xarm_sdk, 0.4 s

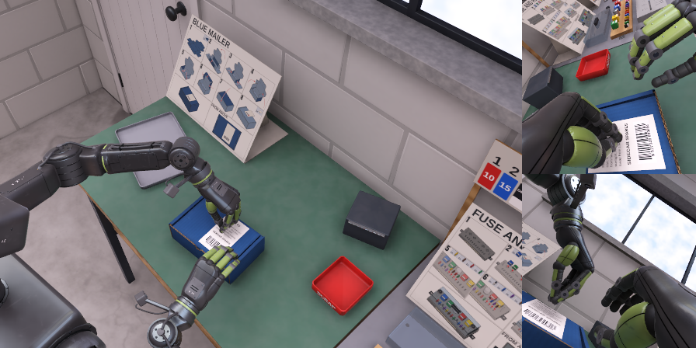R 430 -136 973, 88 3 -46, 46 2 89, 26, tips 15 26 124, 21 68 126, 4 68 125, -12 68 121, -27 70 109. L 510 -63 952, -14 -5 -99, -27 96 -1, 0, tips 15 -48 122, 24 -50 125, 4 -47 124, -13 -51 122, -28 -53 109. Base. Camera 18 -572 2012, 50 39 -77, 61 -79 0
right.set_servo_cartesian([429.6, -136.5, 973.1, 117.7, 0.0, 92.0])
right.set_gripper_position(234)
right.move_thumb(14.8, 26.3, 124.1)
right.move_index(20.8, 67.6, 125.6)
right.move_middle(4.4, 67.8, 125.1)
right.move_ring(-12.2, 68.4, 121.4)
right.move_little(-27.3, 70.1, 109.4)
left.set_servo_cartesian([509.6, -62.9, 951.6, -179.5, -8.3, -164.4])
left.set_gripper_position(0)
left.move_thumb(15.2, -47.7, 121.8)
left.move_index(24.1, -50.5, 125.4)
left.move_middle(4.2, -47.4, 124.0)
left.move_ring(-12.5, -50.9, 121.6)
left.move_little(-27.6, -53.3, 109.4)
base.move(0.0, 0.0, 0.0)

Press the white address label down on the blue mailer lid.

right.set_servo_cartesian([423.4, -210.0, 985.2, 117.6, 0.0, 91.8])
right.set_gripper_position(739)
right.move_thumb(14.8, -1.8, 124.1)
right.move_index(20.8, 95.3, 125.2)
right.move_middle(4.4, 95.7, 125.4)
right.move_ring(-12.2, 96.1, 122.0)
right.move_little(-28.4, 95.8, 107.0)
left.set_servo_cartesian([469.4, -61.2, 938.5, -179.6, -8.3, -165.0])
left.move_thumb(14.2, -43.6, 122.8)
left.move_index(21.8, -49.0, 125.5)
left.move_middle(3.7, -49.0, 124.5)
left.move_ring(-12.6, -50.4, 122.0)
left.move_little(-27.7, -53.2, 109.4)
base.move(-0.2, 0.0, 0.0)
